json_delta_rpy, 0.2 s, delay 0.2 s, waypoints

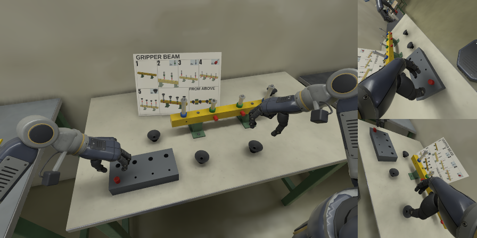R 420 -380 192, -1 0 -100, 76 65 0, 52, tips 15 13 125, 24 80 126, 6 80 125, -10 40 66, -21 39 60. L 429 121 120, 8 3 -100, -2 100 3, 43, tips 15 -18 124, 24 -76 126, 6 -76 126, -10 -40 66, -21 -40 59. Base. Head -13 45. Camera 112 -19 617, 69 -16 -71, -23 -97 0

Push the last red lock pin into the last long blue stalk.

{"right": {"position": {"x": 0.3, "y": -0.1, "z": -0.2}, "rotation": {"roll": -0.3, "pitch": -0.1, "yaw": 0.4}, "thumb": {"thumb_x": 0.0, "thumb_y": 0.1, "thumb_z": 0.0}, "index": {"index_x": -0.1, "index_y": -0.5, "index_z": -0.1}, "middle": {"middle_x": 0.0, "middle_y": -0.3, "middle_z": 0.0}, "ring": {"ring_x": 0.0, "ring_y": 0.2, "ring_z": -0.1}, "little": {"little_x": 0.2, "little_y": -0.1, "little_z": 0.0}}, "left": {"position": {"x": -12.2, "y": 3.5, "z": -12.8}, "rotation": {"roll": -1.6, "pitch": 4.3, "yaw": -0.6}, "thumb": {"thumb_x": 0.0, "thumb_y": 0.4, "thumb_z": 0.7}, "index": {"index_x": 0.0, "index_y": 0.7, "index_z": 0.1}, "middle": {"middle_x": 0.0, "middle_y": 0.3, "middle_z": 0.1}, "ring": {"ring_x": 0.0, "ring_y": -0.1, "ring_z": -0.4}, "little": {"little_x": -0.4, "little_y": -0.2, "little_z": -0.1}}, "base": {"forward": -0.2, "left": -0.4, "turn_left": 0.0}, "head": {"pan": 1.0, "tilt": -0.1}}
